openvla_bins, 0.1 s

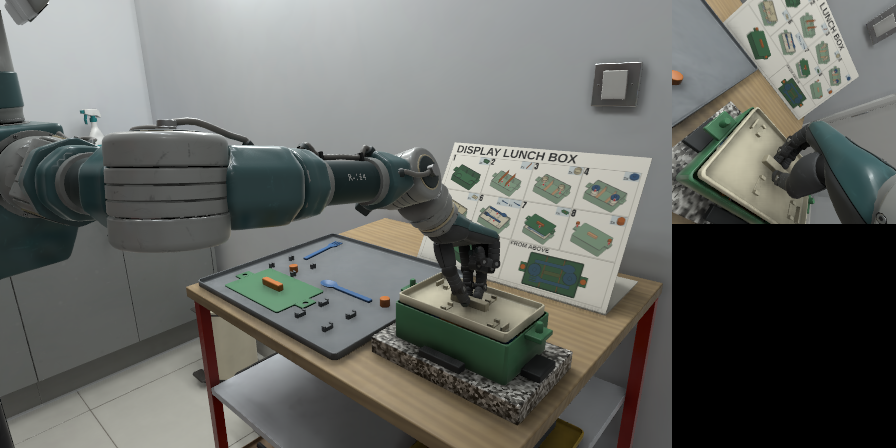R 202 105 716, 24 96 11, 71 -25 65, 7, tips 15 32 125, 24 55 126, 7 54 126, -10 43 56, -22 41 51. Base. Camera 434, -4 -95 -30

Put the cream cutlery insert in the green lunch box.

128 128 128 128 128 128 0 128 128 128 128 128 128 128 128 128 128 128 128 128 128 128 128 128 128
